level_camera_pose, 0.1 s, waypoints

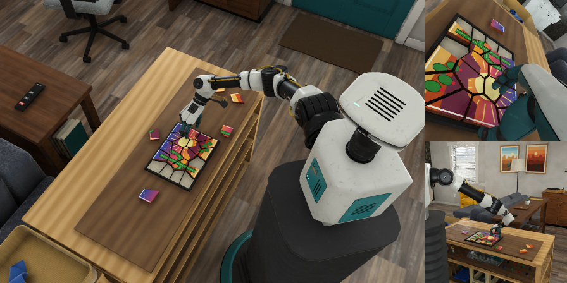R -69 1371 934, -10 99 -9, -62 -13 -77, 64, tips 15 7 124, 24 86 125, 6 86 126, -10 40 59, -21 39 54. Base. Camera 1428, 1 84 54, 100 -2 0
R483843483490599491438487423064t500500500i500500500m500500500r500500500l500500500 B500500500

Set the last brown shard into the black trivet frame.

R480838483490599491438487422064t500501500m500501500r500500503l500500502
